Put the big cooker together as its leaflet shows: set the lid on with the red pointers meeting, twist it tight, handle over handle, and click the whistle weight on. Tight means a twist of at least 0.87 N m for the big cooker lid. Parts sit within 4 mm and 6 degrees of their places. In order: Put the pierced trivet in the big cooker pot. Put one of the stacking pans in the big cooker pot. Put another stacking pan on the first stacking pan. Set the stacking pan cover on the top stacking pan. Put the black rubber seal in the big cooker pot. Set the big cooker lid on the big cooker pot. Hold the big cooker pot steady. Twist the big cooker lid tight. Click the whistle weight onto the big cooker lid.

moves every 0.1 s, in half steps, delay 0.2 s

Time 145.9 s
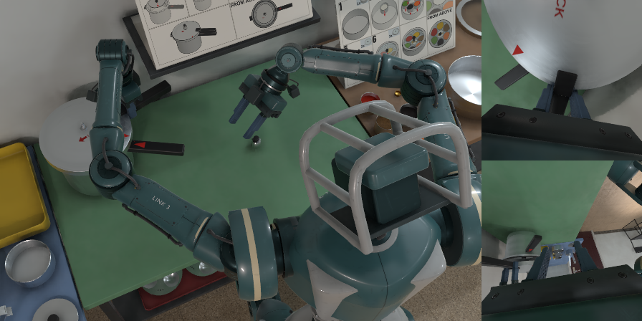C559 R500776432442571460557500418047e604732435 L428784456500600500435500576030e440739383

R457530498490530520500e505524504
R457530498490532520500
R456528499492532521500
R457530501493532522500
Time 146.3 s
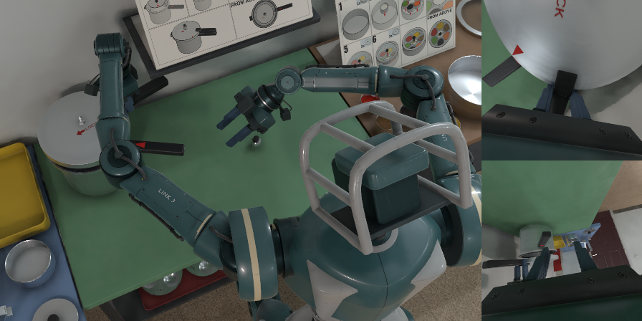C559 R492782432426560468539500408047e605737436 L426785459499600500435500576030e442739386

R457530501495532524500
R457530501496532522500
R457528501496532522500
R460526500499530522500
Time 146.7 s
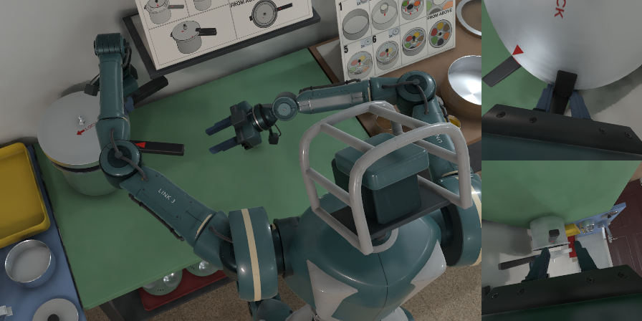C559 R482788432412545485517500401047e603741436 L426785459499600500435499576030e442739386

R466524502500528520500
R475518504501522516500
R483512502501514508500
R493506502502508504500
